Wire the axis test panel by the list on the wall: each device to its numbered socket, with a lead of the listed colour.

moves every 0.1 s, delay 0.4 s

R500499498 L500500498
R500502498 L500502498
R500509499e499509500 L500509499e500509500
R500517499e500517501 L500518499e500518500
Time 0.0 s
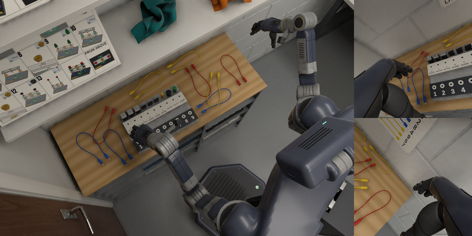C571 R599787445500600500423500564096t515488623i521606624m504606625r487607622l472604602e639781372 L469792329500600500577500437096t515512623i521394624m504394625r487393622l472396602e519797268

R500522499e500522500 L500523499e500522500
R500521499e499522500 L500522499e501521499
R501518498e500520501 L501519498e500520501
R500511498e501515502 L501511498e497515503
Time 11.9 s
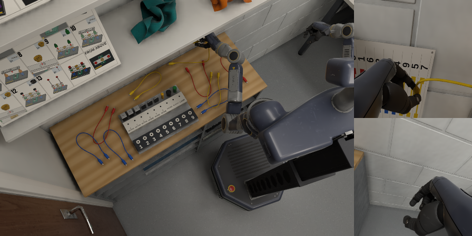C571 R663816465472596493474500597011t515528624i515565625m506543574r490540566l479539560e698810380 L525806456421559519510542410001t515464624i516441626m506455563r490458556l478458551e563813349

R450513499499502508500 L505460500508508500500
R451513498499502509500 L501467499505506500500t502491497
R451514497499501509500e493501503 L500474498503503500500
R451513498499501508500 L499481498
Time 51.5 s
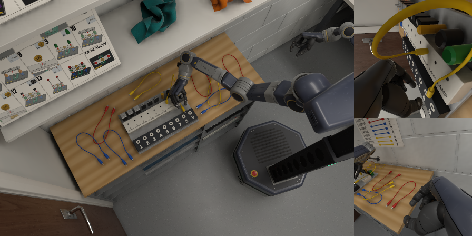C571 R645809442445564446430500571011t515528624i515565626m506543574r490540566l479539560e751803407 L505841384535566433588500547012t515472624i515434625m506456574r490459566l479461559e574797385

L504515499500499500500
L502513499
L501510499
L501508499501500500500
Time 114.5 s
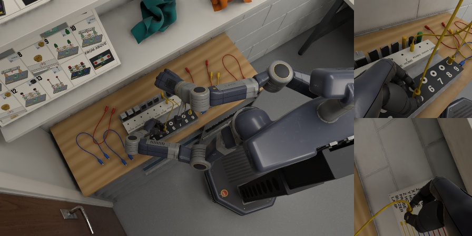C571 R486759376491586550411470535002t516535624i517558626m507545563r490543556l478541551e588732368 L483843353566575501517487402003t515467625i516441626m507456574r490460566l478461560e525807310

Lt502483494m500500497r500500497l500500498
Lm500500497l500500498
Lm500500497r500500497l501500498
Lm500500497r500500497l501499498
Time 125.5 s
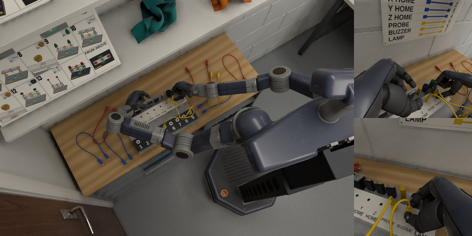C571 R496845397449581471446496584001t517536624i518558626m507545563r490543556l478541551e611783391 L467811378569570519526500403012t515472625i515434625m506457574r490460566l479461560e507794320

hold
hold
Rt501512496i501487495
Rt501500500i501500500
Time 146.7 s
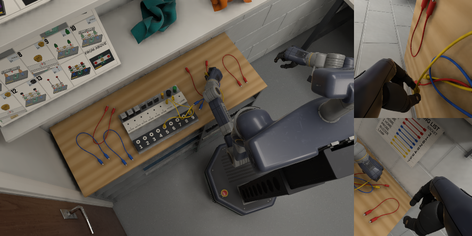C571 R617795418472594518422467553012t515528624i515566626m506544574r490540566l479539560e729750383 L541845429459573554424505435000t515463624i515439626m506456564r490459557l479460552e567816315

R487519522491510503500 L498447499505496482500t502482493i502518493
R487519521492510503500 L496449501505496483500t502483494i502516494
R488519520492509503500 L496450506506497483500t502485495i502515495r500499499
R488518521492509504500 L494452512508497483500t502490497i502511497
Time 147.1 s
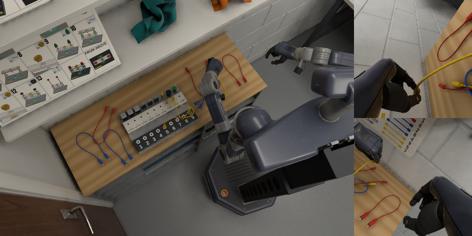C571 R610805429472595510429472565012t515528624i515566626m506544574r490540566l479539560e721760393 L541822429473579555430523432001t515464625i516440626m507455563r490457556l478459551e558816319

R488517520492509505500e483515508 L492456518508496483500t502489497
R488518519492510505500e483515507 L493466526509496484500t502487496i502514496
R489518519492510505500 L497479534510496484500t502489497i502512496
R489518519492509505500 L502493541511496485500t502487496i502514496
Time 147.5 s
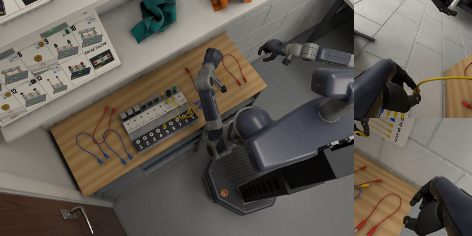C571 R605813439468595501440479578012t515528624i515566626m506544574r490540566l479539560e713769399 L540800431491579560443545431001t514463625i515440626m507455563r490457556l478458551e543815323

R488518520493509506500 L506504546511496486500t502485495i502515495
R487519520494509506500 L508509549511496487500t502483494i502517494
R488520520494509506500 L509508550511496488500t503481493i503518493
R486521520494510507500 L507497541511496490500t503480492i503520492
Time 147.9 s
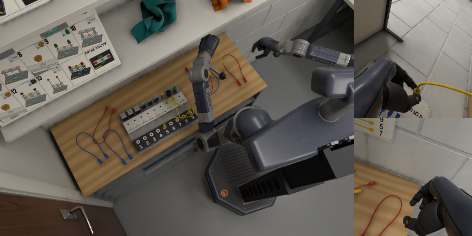C571 R599821448461592494454486587012t515528624i515566626m506544574r490540566l479539560e706776402 L539785443506572569461566436001t514463625i516440627m507455563r490457556l478458551e534811331

R484522521494510507500 L504481526510496491500t503480493
R481522515494509507500e475513504 L502472512507497493500
R477520507495508506500 L501472503505498496500t503483494i503517494
R476517500497506505500 L501476499504498498500t502488496i502512496l500500499
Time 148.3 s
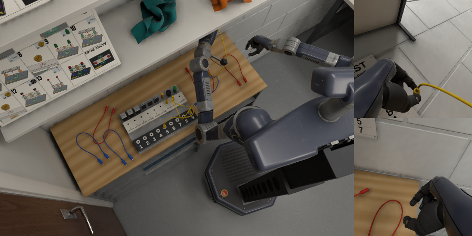C571 R593830457452587489466493594012t515528624i515566626m506544574r490540566l479539560e698783403 L542786464516558580479581446001t514463625i515440626m507455563r490457556l478458551e533809340

R478514496 L500481498t502490497i501510497e493495505
R485509496500502501500 L500488499t502489497l501500500e493495504
L500494499i502510497r500500501e497498503
R499500499 Lm500500501
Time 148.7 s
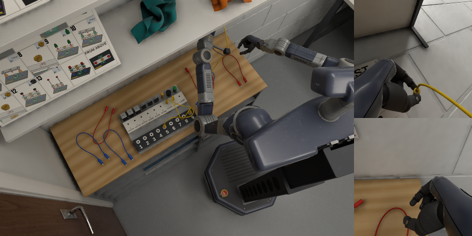C571 R584839464442580488480499598012t515528624i515566626m506544574r490540566l479539560e687789404 L543776473519547586490588454001t514463625i515441626m507455563r490457556l478458551e532806346

hold
hold
hold
hold
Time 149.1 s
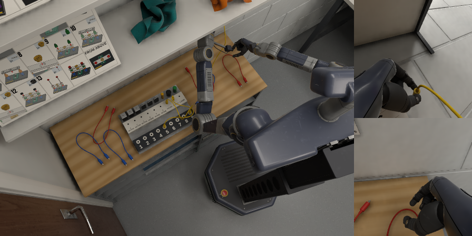C571 R577844463439579489483500599012t515528624i515566626m506544574r490540566l479539560e681794403 L543770473518545587491589455001t514464625i515440626m507455563r490457556l478458551e530805347

R500498499 L501500498
hold
hold
hold
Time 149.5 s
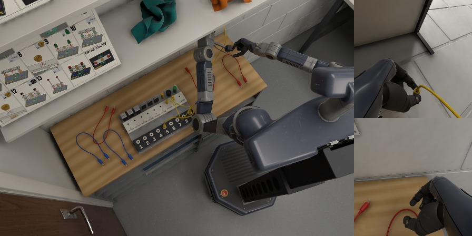C571 R577844463439579489483500599012t515528624i515566626m506544574r490540566l479539560e681794403 L543770472518545587491589456001t514464625i516440626m507455564r490457556l479458551e530805347

hold
hold
hold
Lt503489497
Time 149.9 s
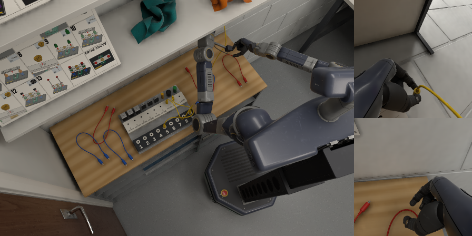C571 R577843463439579489483500599012t515528624i515566626m506544574r490540566l479539560e681794403 L543770472518545587491589456001t514464625i516440626m507455564r490457556l479458551e530805347

hold
hold
hold
hold
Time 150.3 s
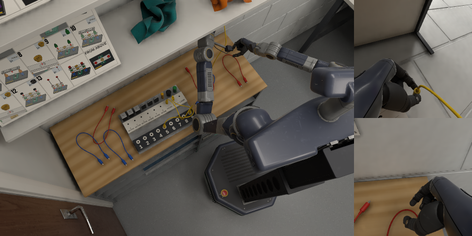C571 R577843463439579489483500599012t515528624i515566626m506544574r490540566l479539560e681794403 L543770472518545587491589456001t514464625i516440626m507455564r490457556l479458551e530805347

hold
hold
hold
hold
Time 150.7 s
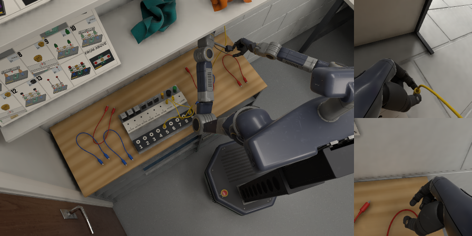C571 R577843463439579489483500599012t515528624i515566626m506544574r490540566l479539560e681794403 L543770472518545587491589456001t515464625i516440626m507455564r490457556l479458551e530805347

hold
hold
hold
hold
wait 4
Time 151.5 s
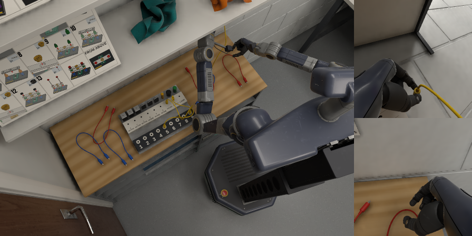C571 R577843463439579489483500599012t515528624i515566626m506544574r490540566l479539560e681794403 L543770472518545587491589456001t515464625i516440626m507455564r490457556l479458551e530805347

hold
hold
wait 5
R490505488497500502500
R480510476493500505500
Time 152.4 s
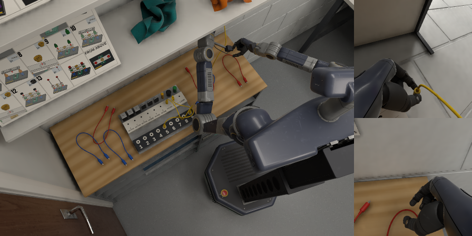C571 R577843463439579489483500599012t515528624i515566626m506544574r490540566l479539560e681794403 L543770472518545587491589456001t515464625i516440626m507455564r490457556l479458551e530805347

R474512470490500508500e486508495
R473512470488501509500e485507497
R471513470487501509500e483507497
R471512471488501509500e482506497
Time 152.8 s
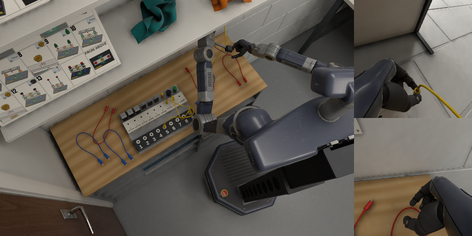C571 R574845459438577487483503598012t515528624i515566626m506544574r490540566l479539560e680794402 L543770472518545587491589455001t515464625i516440626m507455564r490457556l479458551e530805347

R473510476490501508500e482504499
R475507483493500506500
R479504490496500504500
R482501494
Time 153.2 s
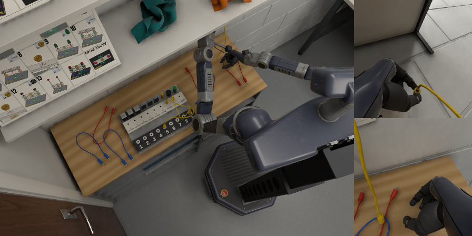C571 R562850446428565475482519597012t515528624i515566626m506544574r490540566l479539560e674798400 L543771472518545587491589455001t515464625i516440626m507455564r490457556l479458551e530805347

R486501495
R489501496
R495500498
hold
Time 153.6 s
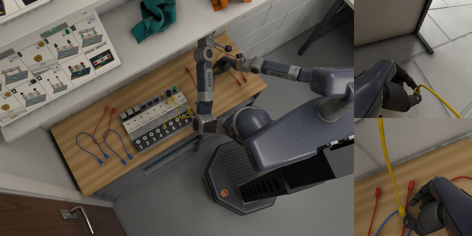C571 R551853440423556469481526595012t515528624i515566626m506544574r490540566l479539560e666799400 L543771472518545587491589455001t515464625i516440626m507455564r490457556l479458551e530805347

R501499499
hold
hold
hold
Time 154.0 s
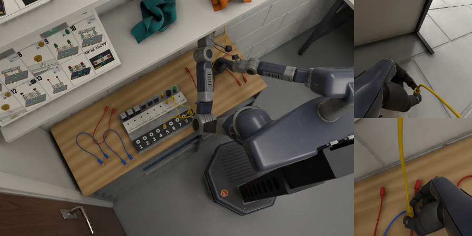C571 R547853439423556469481526595012t515528624i515566626m506544574r490540566l479539560e662800400 L543770472518545587491589456001t515464625i516440626m507455564r490457556l479458551e530805347

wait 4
Rt500506500i500495500
hold
Ri500494500
Rt500505500i501494500
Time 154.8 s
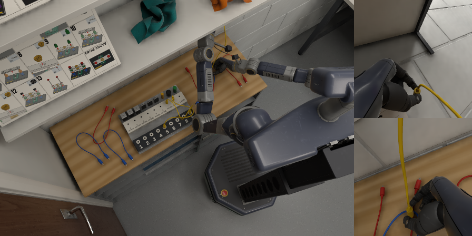C571 R547853439423556469481526595012t515528624i515566626m506544574r490540566l479539560e662800400 L543770472518545587491589456001t515464625i516440626m507455564r490457556l479458551e530805347

Rt500504500i501494500
Rt501502499i501496499
Rt501509497i502490496m500500498r500501498l500500498
Rt502515494i503484493m500500497r500500497
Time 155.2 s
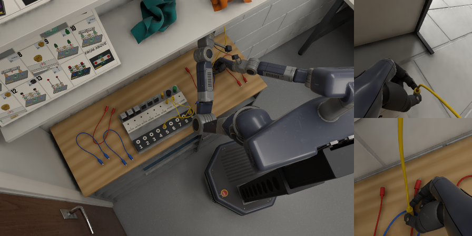C571 R547853439423556469481526595004t515533624i515561626m506544574r490540566l479539560e662800400 L543770472518545587491589456001t515464625i516440626m507455564r490457556l479458551e530805347

Rt502518493i503483493m500500497l501500497
Rm500500497r500500497l501501497
Rm500500497r500500497
Rm500500497r500500497l500500498
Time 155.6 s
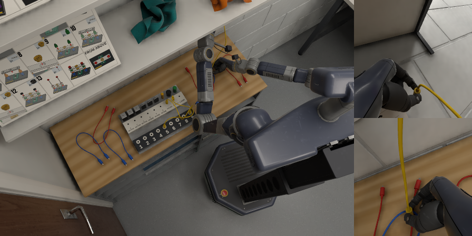C571 R547853439423556469481526595002t515534624i516558626m506544573r490540565l479539559e662800400 L543770472518545587491589456001t515464625i516440626m507455564r490457556l479458551e530805347

Rt502517495m500500497r500500497l500500498
hold
R501497499m500500497r500501497l500501498 L499501494499500500500
R501492499 L491509481497501499500
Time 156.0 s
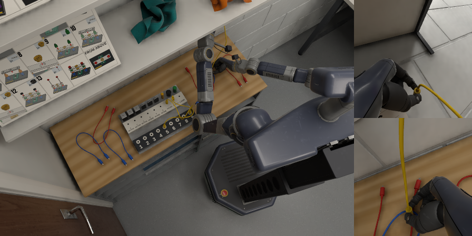C571 R547853439423556469481526595001t515535624i518558625m506544569r490540561l479540555e662800400 L543770472518545587491589456001t515464625i516440626m507455564r490457556l479458551e530805347

R500487499m500500497l500501498 L482516468495501499500
R500482499500498500500t503517494r499501499 L477519460492502498500t502488496i501510497
R500479499501496500500 L476521457489502497500t501486495i501512496
R500475499502495499500e505487514 L475522458487502496500t502484494i502514495m500500499
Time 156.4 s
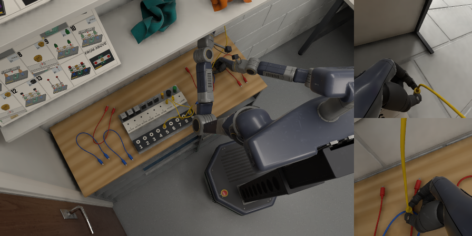C571 R547853439423556469481526595001t515534624i518557625m506544566r491540558l479540553e662800400 L542771471518546587491589454001t515464625i516440626m507455564r490457556l479458551e530805347

R500472498503493499500m500501499r500501499l500501499e506485516 L476522459486503496500t502483494i503516495
R499472492504491499500e506486514 L476522458485504496500t502482493i503518494r499500499
R498475485504491499500e505489510 L475523458484504495500t502481493i503520493
R498478478504490499500e504491508 L475522458483504495500
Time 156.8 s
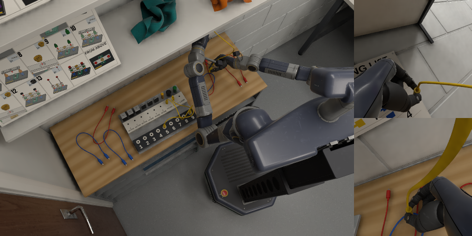C571 R547845439424557467478525594001t515534624i518557625m506544564r490541557l478541552e663798401 L532781453522556580493582444001t516463625i515439626m507455564r490457556l479458551e534810334

R498482476505490499500e504493506 L475522458482504495500
R498484476505490500500e503493506 L475523458482503494500
R497485476504490500500e501493506 L475523459482503494500
R497486476504490500500e500493506 L475523459482504494500
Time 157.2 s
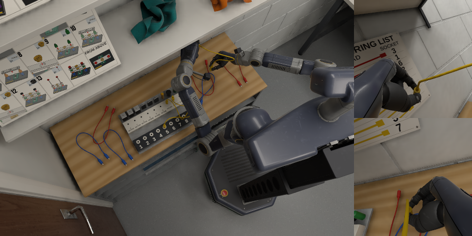C571 R546834435430560461467520592002t515534624i518557625m506545563r490542556l478542551e666793407 L522791435530570565495569427000t516462624i516439627m507455563r490457556l479458551e536812327

R497486476505490500500t504518494i501484494r500501500e500493506 L475523459482504493500
R497486475505490501500e500492506 L476524458482504493500
R497486474504490501500e499492506 L476524458483504493500
R498485474504490501500 L476524459484504493500
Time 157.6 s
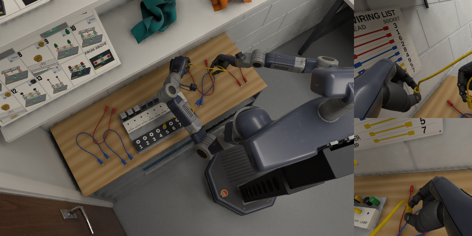C571 R545827424437564456453514587002t515534624i518557625m506545563r490542556l478542551e668791409 L511802417539581543497548412000t516462624i517439627m507455563r489457556l478458551e533811322

R498485473504490501500 L477524459484504494500
R497486472504490501500 L478525459485504494500
R497486472504491501500 L479525459486503494500
R498486472503492501500t501516494 L480526459487503494500
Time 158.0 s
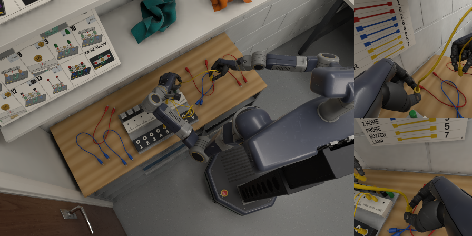C571 R544822413443566452441508580002t517535624i516558626m506545563r490543556l478542551e667788411 L501813398550584520496525403000t516462624i517439627m507455563r489457556l478458551e527808319

R498486473502493502500e494496504 L487528462488503495500
R498488476502496501500e494498502 L506529473489502496500e502501491
R499490481e494502499 L522528484491502496500
R501494489 L526523491i502519493
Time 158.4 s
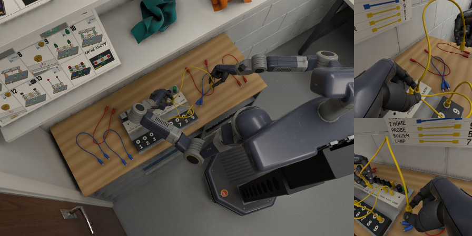C571 R542816401449569448430502572002t518535624i516558626m506545563r490543556l478542551e666786413 L491824379559581499492505400000t516462624i517439627m507455563r489457556l478458551e520804316

L521516495498501499500t500488496i501516495l500499500
L511507498t500492497i501512496
Rt500516494
L501500500t501491497m500500501l500501500
